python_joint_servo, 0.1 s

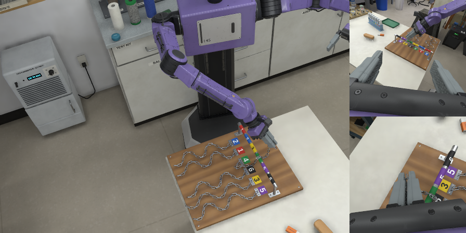R joints 101 2 55 69 93 27 14, 631 115 149, 43 49 -76, 76 -65 0, 7. L joints 127 122 74 108 111 91 -89, 392 454 364, 57 -75 -35, -80 -60 -1, 94. Torso joints 739. Camera 1526 -239 1571, -62 -2 -78, 13 98 -12
right.servo_j([1.758, 0.035, 0.968, 1.210, 1.615, 0.473, 0.240])
right.gripper.move(0.007)
left.servo_j([2.220, 2.124, 1.284, 1.885, 1.938, 1.594, -1.560])
left.gripper.move(0.094)
torso.move(0.739)

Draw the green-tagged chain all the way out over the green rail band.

right.servo_j([1.890, 0.201, 0.956, 1.401, 1.598, 0.497, 0.279])
right.gripper.move(0.000)
left.servo_j([2.220, 2.125, 1.285, 1.886, 1.937, 1.594, -1.559])
